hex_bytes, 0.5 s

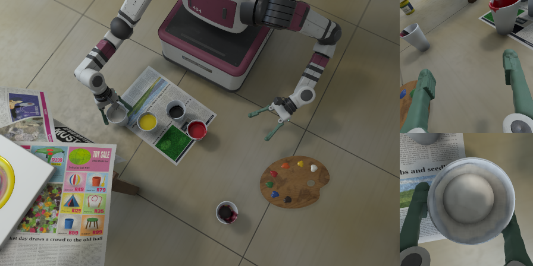R -357 1184 395, 22 91 -36, -86 1 -52, 100. L 228 1119 322, -78 37 -50, -50 9 86, 100. Camera 1245, -1 97 26, 100 1 0

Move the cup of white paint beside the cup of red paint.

85180283C800800800000800800801800800800000
